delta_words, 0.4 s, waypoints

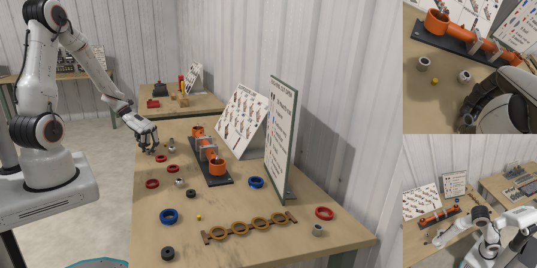R -275 521 1096, 0 100 -1, 95 0 -30, 16, tips 22 47 177, 34 85 178, 9 85 179, -14 58 84, -30 58 76. Base. Camera 549, -1 38 93, 100 3 0

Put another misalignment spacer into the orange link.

R right 15 up 42 near 10 close 15t501511497i499496499m500494498r499501496l500501497 B500500500
